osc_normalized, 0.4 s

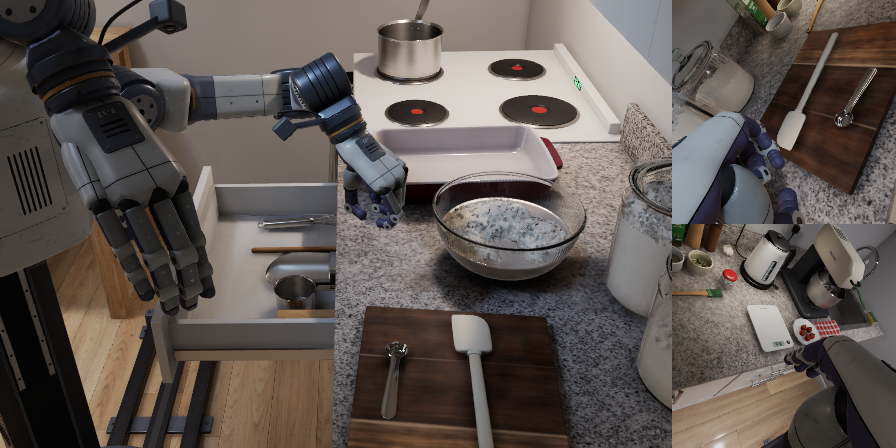R 626 -11 549, 0 0 -100, 100 0 0, 96, tips 15 -12 123, 21 106 124, 4 106 125, -13 107 122, -28 104 102. L 445 412 307, 0 2 -100, -99 -14 -1, 11, tips 17 -27 106, 18 -63 107, 6 -43 73, -10 -40 65, -21 -39 59. Base. Camera 1110 -230 908, -64 55 -54, 66 75 -2

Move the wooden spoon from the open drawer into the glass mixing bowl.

[0.000, 0.000, 0.000, 0.000, 0.000, 0.000, -1.00, 0.000, 0.000, 0.000, 0.000, 0.000, 0.000, 0.000, 0.000, 0.000, 0.000, 0.000, 0.000, 0.000, 0.000, 0.000, -0.493, 0.171, -0.015, 0.074, 0.003, -0.311, 0.74, 0.005, -0.007, 0.004, -0.003, -0.008, 0.000, 0.005, 0.000, -0.001, 0.005, 0.000, -0.003, -0.006, 0.000, 0.000, 0.000, 0.000, 0.000]
